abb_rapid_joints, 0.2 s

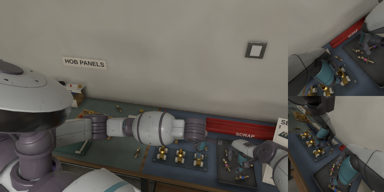R joints 110 66 -118 99 113 -26 -30, 689 -323 98, 3 12 -99, 70 70 11, 28, tips 21 24 153, 22 91 155, 9 54 93. L joints 72 8 -71 94 22 -102 84, 678 -161 78, -7 -2 -100, -96 -27 7, 2, tips 28 -38 154, 29 -77 155, 8 -44 93. Torso joints 525. Base. Camera -62 -386 954, 66 47 -59, 56 -83 -3
T_ROB_R: MoveAbsJ [110.3,66.3,-117.9,99.4,113.4,-26.2,-30.0], vmax, fine, tool0;
T_ROB_R: g_MoveTo 28.0;
T_ROB_R: Set_thumb [21.1,24.5,153.4];
T_ROB_R: Set_index [21.7,91.5,154.6];
T_ROB_R: Set_middle [8.8,54.4,92.7];
T_ROB_L: MoveAbsJ [71.6,8.3,-70.8,94.0,22.0,-101.6,83.7], vmax, fine, tool0;
T_ROB_L: g_MoveTo 2.4;
T_ROB_L: Set_thumb [28.1,-37.9,154.0];
T_ROB_L: Set_index [29.4,-77.3,154.6];
T_ROB_L: Set_middle [7.5,-44.0,93.0];
Set_torso [525.1];
Set_base [0.0,0.0,0.0];

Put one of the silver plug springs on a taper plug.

T_ROB_R: g_MoveTo 27.5;
T_ROB_R: Set_thumb [21.2,25.3,153.0];
T_ROB_R: Set_index [21.6,90.8,154.6];
T_ROB_R: Set_middle [8.8,54.6,92.8];
T_ROB_L: MoveAbsJ [72.1,8.2,-70.3,94.4,22.4,-102.5,83.4], vmax, fine, tool0;
T_ROB_L: Set_thumb [27.8,-38.1,154.2];
T_ROB_L: Set_index [29.3,-77.2,154.7];
T_ROB_L: Set_middle [7.6,-43.9,93.0];
